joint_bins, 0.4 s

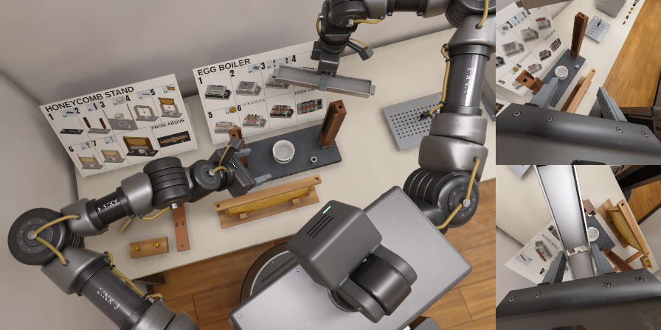R joints 121 48 -122 107 -74 26 -75, 475 -350 361, -11 12 -99, -65 74 17, 47. L joints 95 22 -92 129 -45 -9 105, 381 -52 377, 0 -69 -72, -100 0 0, 74. Torso joints 856. Base. Camera 117 111 1284, 29 -15 -95, -59 -81 -5

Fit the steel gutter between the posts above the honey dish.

120 84 143 145 140 129 113 87 129 128 128 128 128 128 129 171 127 128 128 128
